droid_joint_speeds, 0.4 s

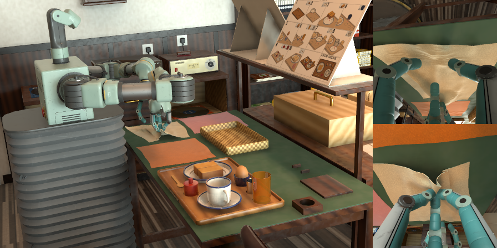R joints 90 27 -93 122 -122 87 110, 400 -17 44, 5 26 -97, -77 62 13, 0, tips 0 -7 148, 7 6 148, -4 3 147. L joints 74 46 -72 122 -124 106 63, 406 144 40, -4 -25 -97, 92 36 -13, 52, tips 0 34 146, 30 -17 146, -29 -17 146. Torso joints 245. Base. Camera -201 -2000 702, 32 90 -30, 93 -36 -6

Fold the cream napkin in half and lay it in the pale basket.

[0.00, 0.00, 0.00, 0.00, 0.00, 0.00, 0.00, 1.00, 0.000, 0.000, 0.000, 0.000, 0.000, 0.000, 0.000, 0.000, 0.000, -0.02, 0.01, -0.01, -0.02, -0.01, -0.02, -0.01, 0.63, 0.000, 0.000, 0.000, 0.000, 0.000, 0.000, 0.000, 0.000, 0.000, 0.000, 0.000, 0.000, 0.000]
